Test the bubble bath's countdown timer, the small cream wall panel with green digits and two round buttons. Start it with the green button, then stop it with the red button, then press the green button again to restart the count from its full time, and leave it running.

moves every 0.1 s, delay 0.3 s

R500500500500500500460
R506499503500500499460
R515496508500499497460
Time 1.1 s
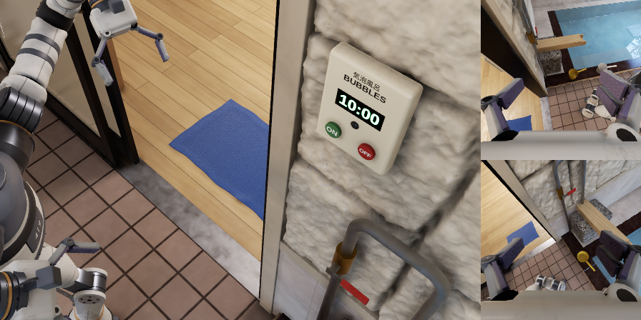C553 R446678327565568534526522406120e390683260 L445677447541565436416499445120e383689510

R527493514500499494460
R536490519500499492460
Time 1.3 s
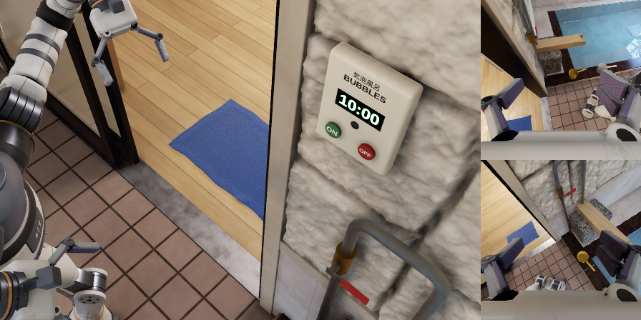C553 R446677327565568534526522406120e390683260 L445677447541565436416499445120e383689510

R542489522500498490460
R546488524501498489460
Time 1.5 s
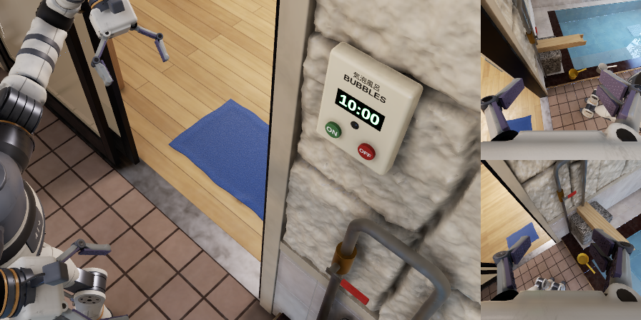C553 R450677329567566534527521406090e392682261 L445677447541565436416499445120e383689510

R548487526501498488460
R548487527501498488460
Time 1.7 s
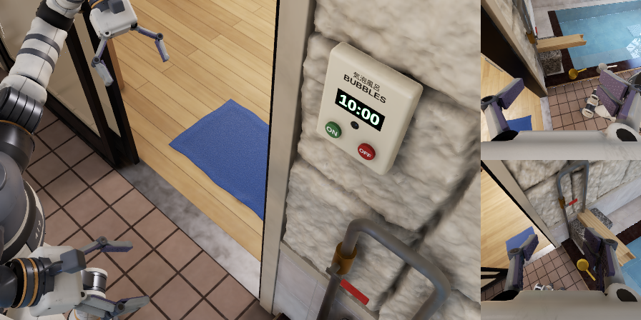C553 R457675332570563534529520406080e396680262 L445677447541565436416499445120e383689510

R547487527500498488461e529494518
R547488527500498488500
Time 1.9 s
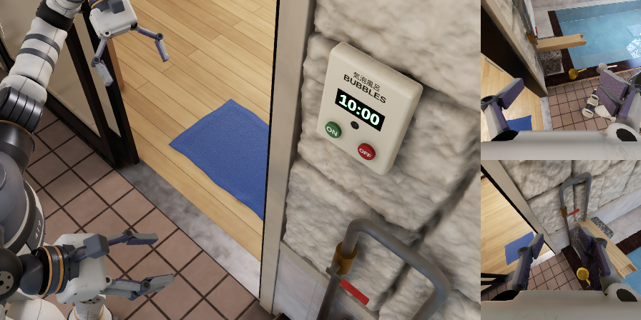C553 R467672337573558536531518407048e400678265 L445677447541565436416499445120e383689510

R548488528501498487500
R548489529501498487500
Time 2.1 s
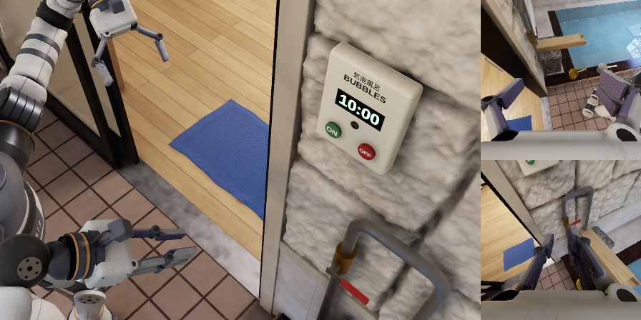C553 R476670343577553537534516407015e406675268 L445677447541565436416499445120e383689510

R546490530501498488500
R546490531501498488500e528499527
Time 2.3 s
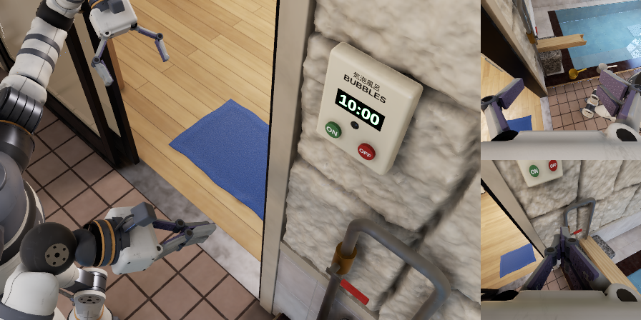C553 R486668348580547538536513408000e412674272 L445677447541565436416499445120e383689510

R546491531501498488500e528501529
R545491532501498488500e528505530
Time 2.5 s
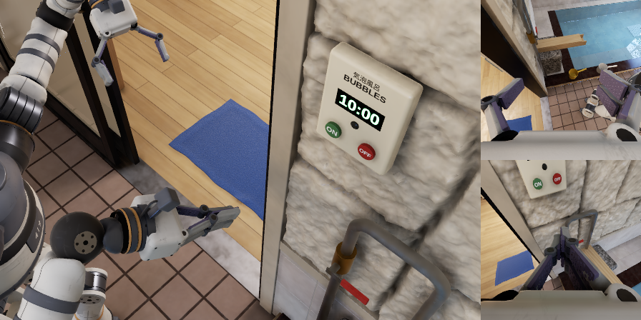C553 R495666354583541539539510408000e417673277 L445677447541565436416499445120e383689510

R542493532501498488500
R537494531501499489500
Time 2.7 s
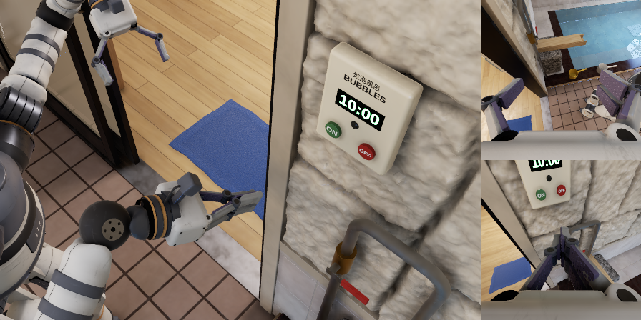C553 R504664360585535541541508409000e422672282 L445677447541565436416499445120e383689510

R530496527500499490500
R522497521500499492500
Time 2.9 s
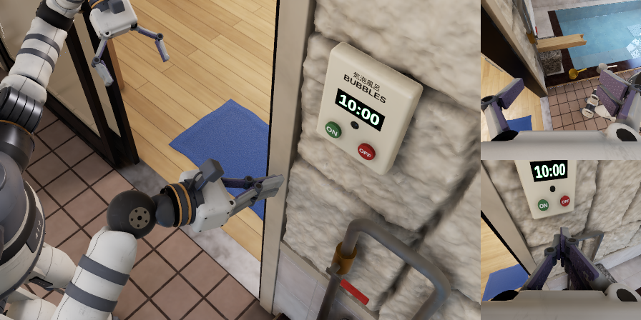C553 R513662366586529542542505410000e428673288 L445677447541565436416499445120e383689510

R514499513
hold
